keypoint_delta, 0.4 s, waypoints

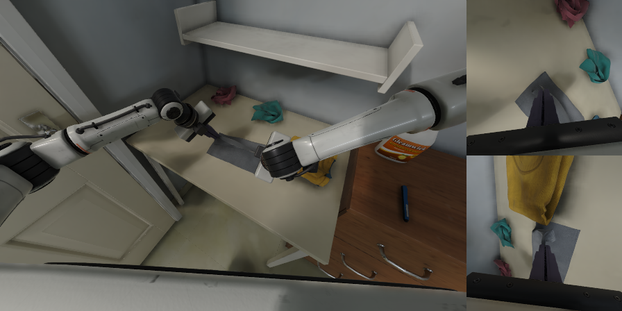R 115 437 347, 8 76 64, -38 62 -68, 2. L -74 442 456, 35 83 43, 72 -53 44, 2. Base. Head 3 52. Camera 1311, 0 78 62, 100 0 0

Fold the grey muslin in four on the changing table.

R485525479508495505504501499 L488524480503498502497502498 B500500500 E500500
